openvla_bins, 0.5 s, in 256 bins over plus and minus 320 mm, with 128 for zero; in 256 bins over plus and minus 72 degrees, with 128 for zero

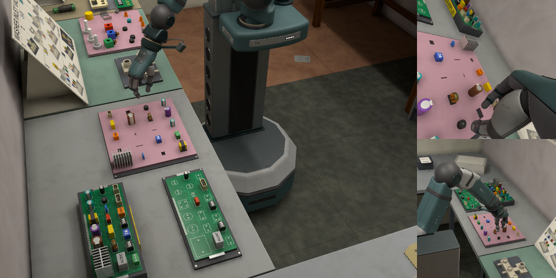R -207 -149 1396, -3 72 69, -66 51 -56, 14, tips 15 26 125, 15 67 126, 7 44 74. Base. Camera 909, 0 -74 -67

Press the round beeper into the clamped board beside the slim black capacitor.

129 132 133 128 128 128 37 128 128 128 128 128 128 128 128 128 128 128 128
